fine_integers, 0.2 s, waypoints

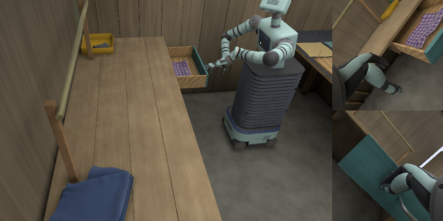R 506 -109 712, 56 4 -82, 82 6 57, 0, tips 13 34 104, 19 41 105, 3 37 104. L 508 148 878, 7 -1 -100, -98 20 -7, 66, tips 13 0 105, 17 -79 106, 3 -79 105. Base. Camera 1159 1678 1893, -14 -74 -66, -99 15 4
50555,-10941,71188,18170,19516,6043,0,1257,3357,10394,1866,4109,10503,342,3682,10364,50849,14813,87794,-19535,24036,-785,6587,1269,-16,10465,1740,-7863,10555,343,-7863,10545,0,0,0

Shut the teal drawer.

53173,-11151,70869,18209,19493,6194,0,1250,3761,10305,1822,3901,10423,310,4038,10538,50957,14792,87729,-19540,24044,-782,6600,1268,73,10517,1790,-7949,10525,265,-7825,10562,3,0,0
